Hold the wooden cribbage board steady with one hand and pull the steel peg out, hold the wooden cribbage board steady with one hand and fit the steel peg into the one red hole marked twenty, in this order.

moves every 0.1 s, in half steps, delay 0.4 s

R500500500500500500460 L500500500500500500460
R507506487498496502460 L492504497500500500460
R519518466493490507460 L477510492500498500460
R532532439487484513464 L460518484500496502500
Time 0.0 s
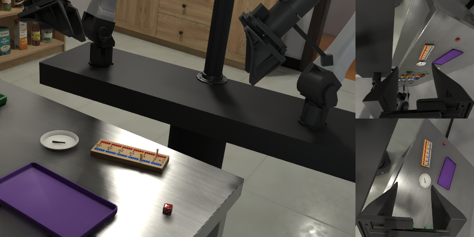C527 R451586505542579454482458411075 L546586473442581495497492400075

R546544417484476518500 L446526481
R553550406480472522500 L440530478500496502500
R557554404478470524500 L436534478500496502461
R554554410478470524500 L433536476502494504500
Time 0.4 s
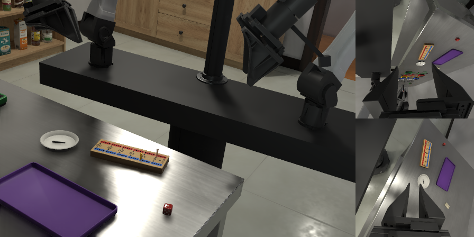C527 R453589500541578453488454412000 L543587472441581495498492400075

R552552417478468522500 L436538478502494504500
R547552425478468522500 L435538476500494504500
R544552431478468524500 L438540478500494502500
R538552438478468524500 L438544478502494502500
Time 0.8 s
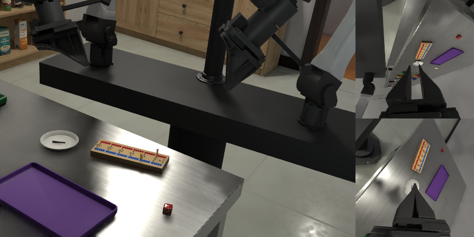C527 R463598482538577450513441420000 L531593467440579494501493400018

R535550442478468524500 L438546478502494502500
R529548447478468524500 L437544476500494504500
R526544453476468526500 L437542476501492506500
R520544460476468526500 L439546476501492506500
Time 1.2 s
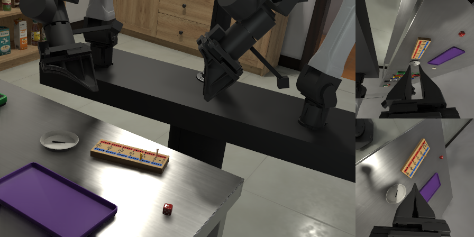C527 R470607470537576447536435433000 L520600464439579492504494400018

R517544466476468524500 L442552478501490506500
R513542471476470524500 L450556483501490506500
R510538477478470522500 L456556486501490508500
R507532485480474520500 L469554491501492508500
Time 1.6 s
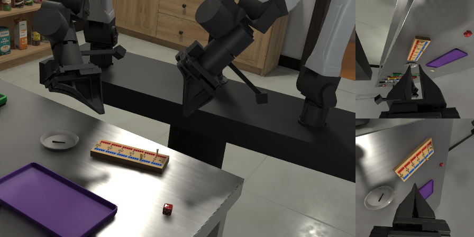C527 R474614463536574444555434448000 L511607460437577490508494401018

R503528494486480517500 L483550496503492506500
R502522500491486511500 L494538499
hold
hold
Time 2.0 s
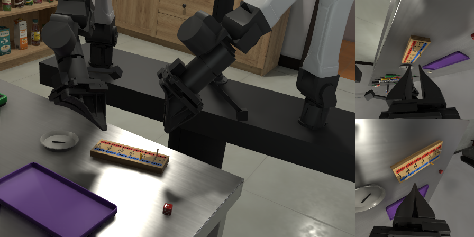C527 R476620459537571440572437470000 L503617457434574487515495401018

R502506502500498502500
R502506502 L500506502
hold
R506514497 L496512502500498500500
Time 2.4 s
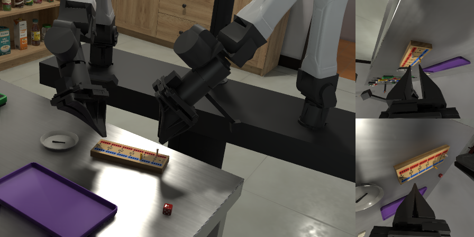C527 R476622459537571440575439474000 L502620457434573486516496401018

R513528493498498498500 L490524505
R515536492 L491534507
R512536495 L494534505500500500500
R506530499502500500500 L498528502
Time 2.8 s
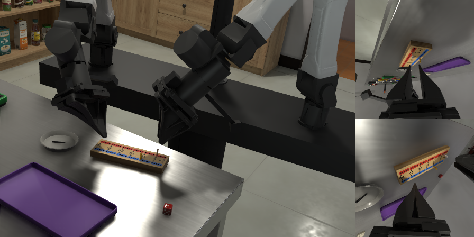C527 R476623459537571440575439475000 L502620457434573486516496401018

R500526504 L498522500
R496536518510502503500 L500520500
R492554539521502508500 L500518502
R485574558529504511500 L500514504
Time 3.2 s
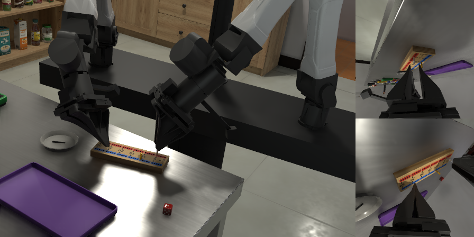C527 R478628457538570440575439476000 L501625458433573486517496401018

R481594578540504516500 L502510502500500500500
R478600586544504518500 L502508502
R478600586
R478600586
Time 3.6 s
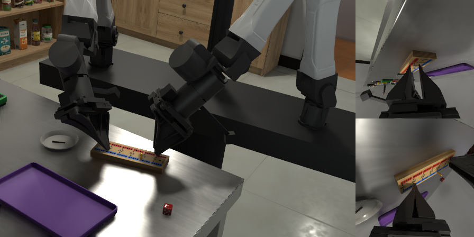C527 R478629457538570440575439476000 L500628458433573486517496401018

hold
L500504502500500500482
hold
hold
hold
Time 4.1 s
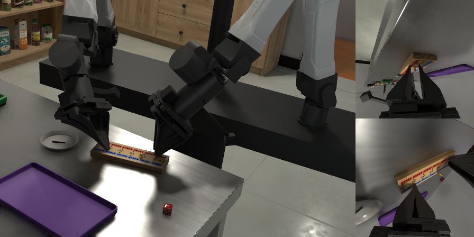C527 R478629457538570440575439476000 L501628458433573486517496401018

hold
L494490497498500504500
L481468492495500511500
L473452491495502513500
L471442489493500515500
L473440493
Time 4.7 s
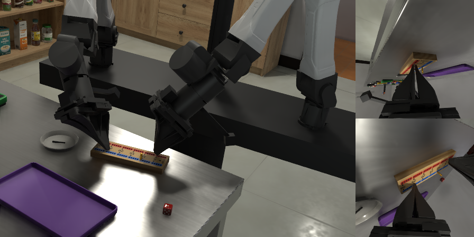C527 R478629457538570440575439476000 L501628457433573485517496402003

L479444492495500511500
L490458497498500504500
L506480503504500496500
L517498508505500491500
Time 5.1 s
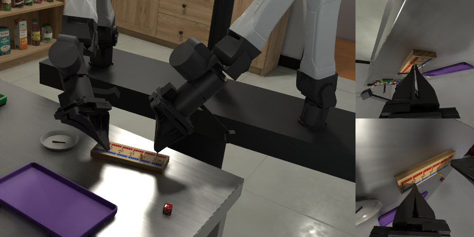C527 R478629457538570440575439476000 L500623457431571485517495402004

hold
hold
L498494502
hold
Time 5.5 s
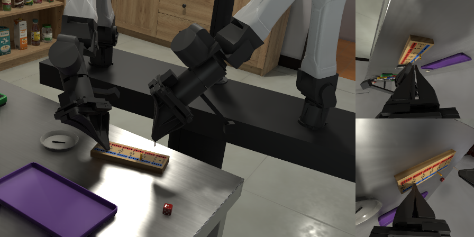C527 R478629457538570440575439476000 L500620457432572485517496402003

L484494502
L463492508498500502500
L435496514
L414502522500500502500
L414510522500500502500
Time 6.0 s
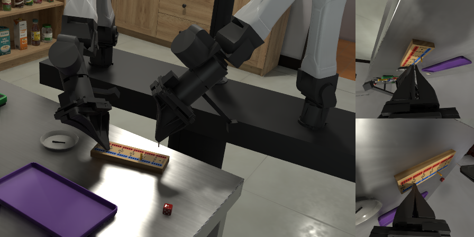C527 R478629457538570440575439476000 L500620458433573486517496402003

L427516519
L453520513
L475520506
L488518503
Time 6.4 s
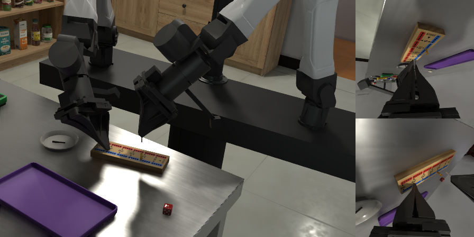C527 R478629457538570440575439476000 L488619460432571485517496402003

L492512501
L492508501
hold
hold
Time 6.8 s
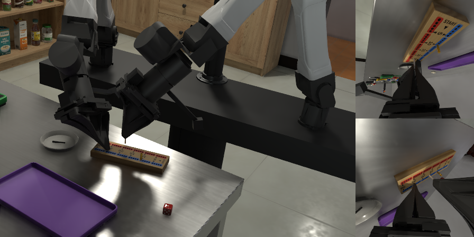C527 R478629457538570440575439476000 L482623462432572485517496402003

R478600588544506518500
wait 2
L498506504502496500500
L499512506506494499500
L500512504506492501500
hold
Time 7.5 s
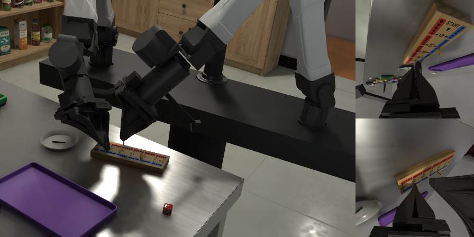C527 R478629457538570440575439476000 L482624462432571485517496402003

hold
hold
L500506502500500498500
L502508502
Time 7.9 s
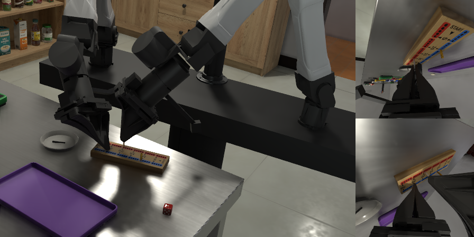C527 R478629457538570440575439476000 L482625462432572485520498402003

L504508502500502496500
L504508502
hold
hold
L508514503502500496500
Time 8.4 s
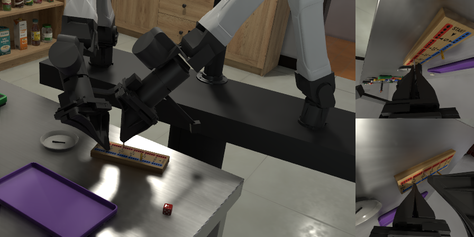C527 R478629457538570440575439476000 L482625462432572485520498402003

L516524502501500492500
L525538508501500490500
L535552511501500486500
L545566512500500482500
L554576515504500476500
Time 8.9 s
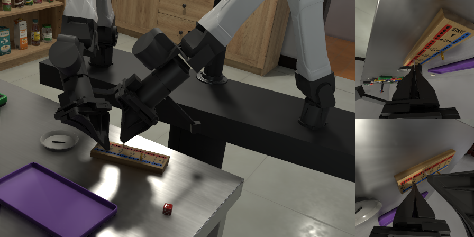C527 R478629457538570440575438476000 L482626462432572485520498402003

L556574515
L553566513
L543552512502500480500
L529538509500500484500
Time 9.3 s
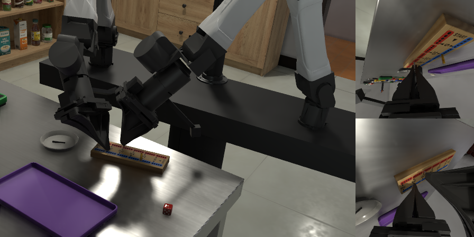C527 R478629457538570439575438476000 L482628463431571484520497402003

L520524502501500490500
L510514499499500494500
L504506502500500496500
L504498498
L502498498498500498500
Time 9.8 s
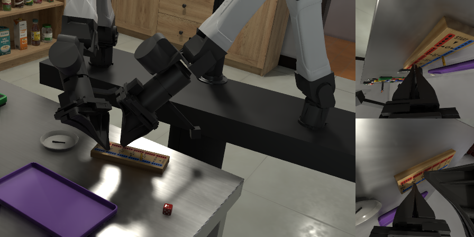C527 R478629457538570439575438476000 L482628463431570483520496402003

hold
L502498498
hold
L502498498500500498515
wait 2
L498496500498500500500
R478596585542504518500
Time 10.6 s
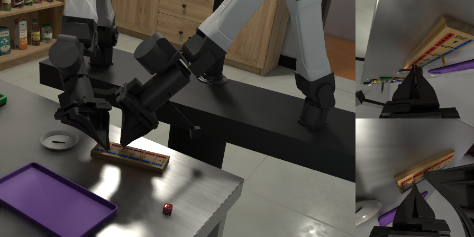C527 R478629457538570439575438476000 L482628462431571483520496402009

R482574568534504515500 L498494498498500502500
R488550547523502510500 L496490498
R494524525513502505500 L496482498500500502500
R499498508504500502500 L498472500
R498480504502500502500 L498458504500502502500
R495460509 L504444504
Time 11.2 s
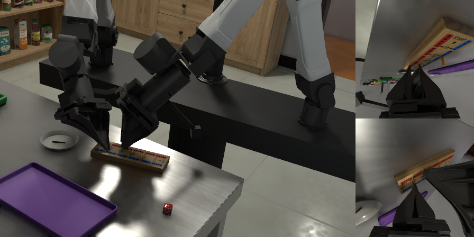C527 R478629457538570439575438476000 L482628463431571483520496402018

R489434513498500502500 L517430508
R484414520 L533422511
R477410528 L545424512
R472418539 L551436511
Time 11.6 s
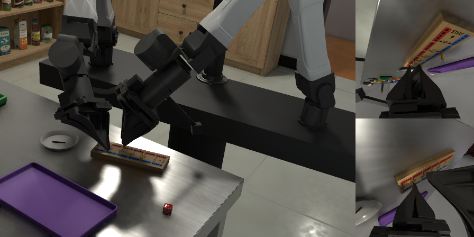C527 R478627459538571441574438475000 L483622462431571483520496402018

R474438539 L549454509
R479456534 L541470506
R488476523 L526484503
hold
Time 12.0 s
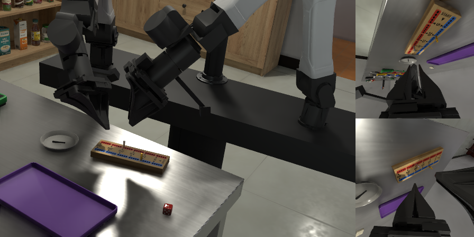C527 R475615462538570439575438476000 L488611464430570483520496402018

hold
hold
hold
hold
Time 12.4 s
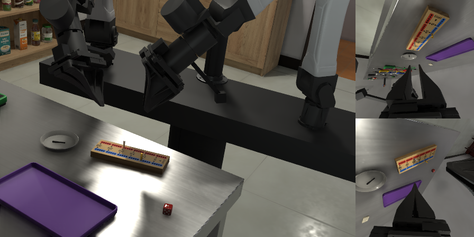C527 R472607467538570439575438476000 L494605465431570484520496402018

hold
hold
hold
hold
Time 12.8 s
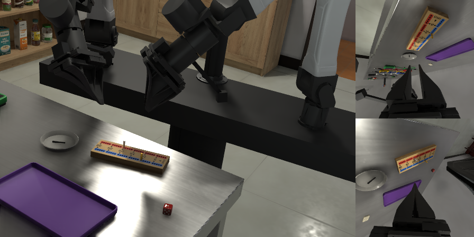C527 R472607467538570439575438476000 L494605465431570484520496402018

hold
hold
hold
hold
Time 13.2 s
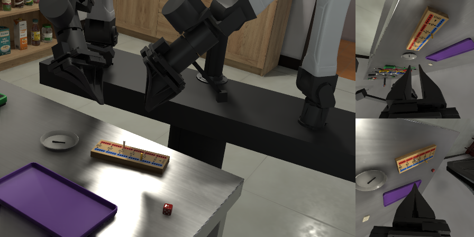C527 R472607467538570439575438476000 L494605465431570484520496402018

done
